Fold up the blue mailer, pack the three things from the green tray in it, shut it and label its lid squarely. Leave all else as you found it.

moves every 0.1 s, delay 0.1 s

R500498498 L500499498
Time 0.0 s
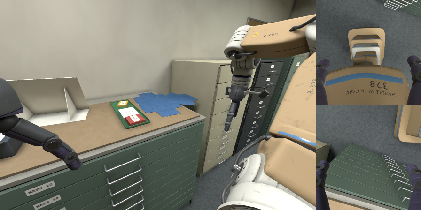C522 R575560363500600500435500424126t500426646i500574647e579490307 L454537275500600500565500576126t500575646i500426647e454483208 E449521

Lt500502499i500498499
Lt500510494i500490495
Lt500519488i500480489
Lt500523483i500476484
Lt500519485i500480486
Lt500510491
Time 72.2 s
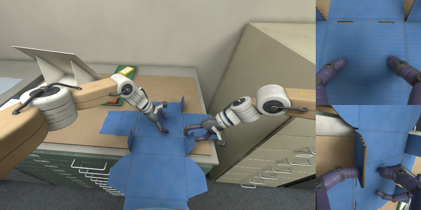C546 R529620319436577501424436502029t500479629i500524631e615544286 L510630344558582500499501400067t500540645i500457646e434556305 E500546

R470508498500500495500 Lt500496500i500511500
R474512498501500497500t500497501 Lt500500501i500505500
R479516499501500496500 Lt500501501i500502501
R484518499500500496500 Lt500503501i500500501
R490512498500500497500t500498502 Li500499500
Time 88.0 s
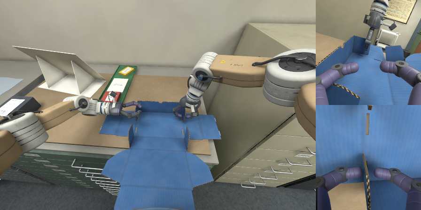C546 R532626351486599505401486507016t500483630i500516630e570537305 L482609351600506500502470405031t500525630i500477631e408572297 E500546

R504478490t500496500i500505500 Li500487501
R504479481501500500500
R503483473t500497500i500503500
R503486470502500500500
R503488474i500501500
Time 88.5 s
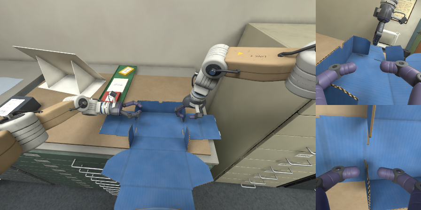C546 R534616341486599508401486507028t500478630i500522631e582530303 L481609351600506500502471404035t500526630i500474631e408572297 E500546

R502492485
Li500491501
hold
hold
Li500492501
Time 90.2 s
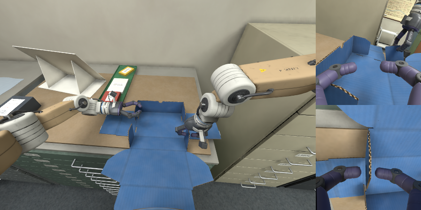C546 R531617320488597519401486507020t500482629i500518629e589529301 L481609351600506500502470405034t500526630i500475631e408572298 E500546

R500499500t500501500i500497500
Rt500503501i500499501
R499499499t500502500i500497499 Li500492501
Rt500499500i500500501
Rt500502499i500496499
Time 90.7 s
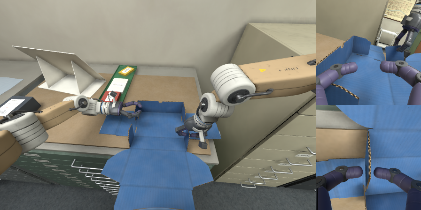C546 R531618320488598518401486507016t500483630i500515630e588529301 L481609351600506500502470405033t500526630i500476631e408572297 E500546

Rt500503501i500498501
Rt500502500i500497499
Rt500502501i500500501
Rt500502499i500496499 Li500491501
Rt500504500i500498501
Rt500501499i500497499
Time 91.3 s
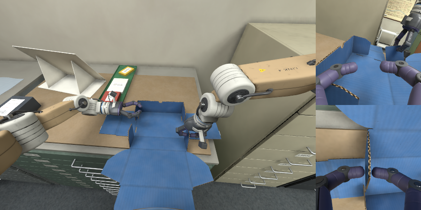C546 R531618320488598518401486507007t500487630i500511630e588529301 L481609351600506500502470405033t500525630i500476631e408572297 E500546

Rt500502501i500500501
Rt500501499i500496498
Rt500504501i500496501
Rt500504500i500496500
R499499500t500504501i500496501
Rt500500499i500498498 Li500490500
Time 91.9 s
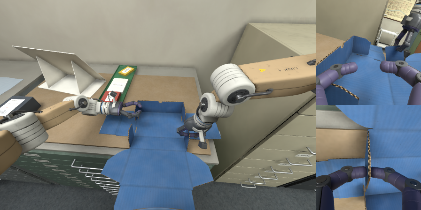C546 R531617320488598518401486507000t500491630i500508631e588529301 L481609351600506500502470405033t500525630i500476631e408572297 E500546

Rt500502497i500493495
Rt500505495i500489492
hold
Rt500507496i500490494
R500499501 Li500491502
R499499508497500501500
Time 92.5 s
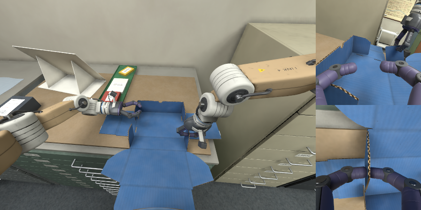C546 R531618320488598518401486507000t500491629i500506629e588529301 L481609351600506500502470404034t500525630i500475630e408572297 E500546

R498499517493499501500
R499500523489498500500 Li500491502
R500502524485498500500
R501505523484498501500
R501507522484498501500
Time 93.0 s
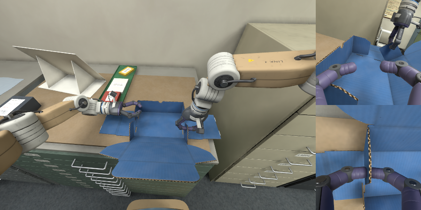C546 R531618329487599499401487508000t500491629i500506629e581531303 L481609352600506500502470405034t500526630i500474631e408572298 E500546

R502510519484498501500
R501512518484498501500 Li500492502
R500512517490499501500e443518498
R499511516498499501500e462518496 L500508495495501499500
R501508512e481512497 L501510495500501499500i500492501
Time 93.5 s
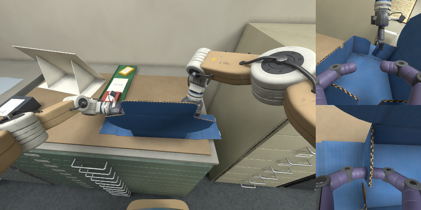C546 R532623338485596475401486508000t500491629i500507629e557538304 L482609351600506500502471404034t500526630i500475631e409571297 E500546

L501512494506500499500
L500513493509500499500
L499514494510500499500
R500500500500500500500 L499513494511501499500i500494501
Rt500506497i500491495 L500513494511501499500
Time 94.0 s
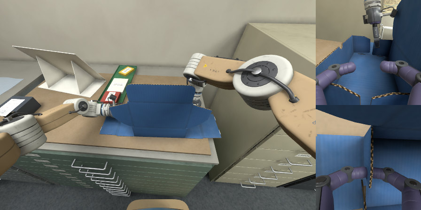C546 R532624340485596475401486507000t500491629i500507629e554539304 L481612350600506501502492400036t500526630i500473631e407573296 E500546

Rt500502499i500496498 L500511495506500499500i500496500
Rt500499500i500501500
Rt500497500i500503500 Lt500498499i500506498
Rt500495500i500505500 Lt500495498i500512496
Rt500492500i500509500 Lt500493497i500515494
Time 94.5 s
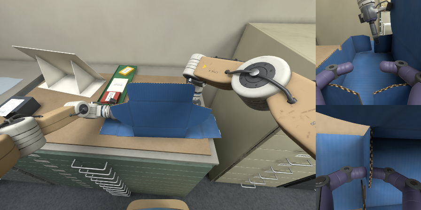C546 R531624340485596475401486507003t500489629i500509630e554540303 L481613350600507501501502400035t500524630i500472630e407574295 E500546

Ri500508501 L500507495i500510496
Rt500497501i500505501 Lt500499500i500504500
Lt500502501i500498502
Lt500504502i500496503
R501498498t500498500i500503500 Lt500504501i500495502
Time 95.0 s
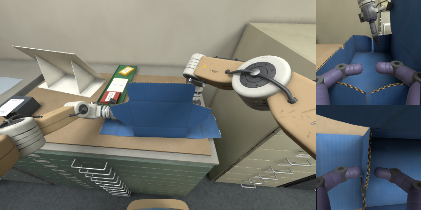C546 R531624340485596475401486507017t500483630i500516630e554539303 L481613349600507501501500400019t500519628i500483627e407574295 E500546

R501489499503501500500t500497500 Lt500504501i500495502
R501478502506501500500i500503500 Li500495502
R502470504508501500500t500496500i500504500
R503470503508501500500 Lt500502501
R516480504508501501500t500495500i500505500 Li500497501
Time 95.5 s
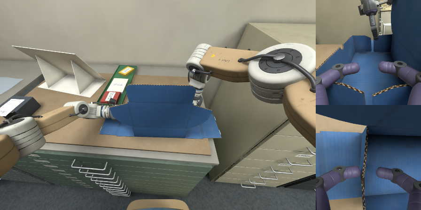C546 R532616342485598484401486508025t500479630i500520630e564530304 L481613349600506501501500400028t500523629i500479630e407574295 E500546

R532492504509501502500t500498500i500503500
R543499505510502503500t500494500i500506500
R545501505509502503500t500498500i500502500e554498490
R547511502506501502500t500495500i500505500e545503489
R546521497t500498500i500502500
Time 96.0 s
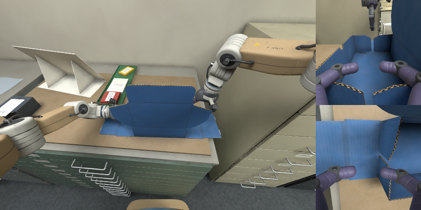C546 R550613346481598501402481508037t500473630i500526631e591528300 L481613350600507501501500400030t500524630i500478630e406574295 E500546

R547528495t500496500i500505500
R546529495i500503500
R531519497
R514508498
hold
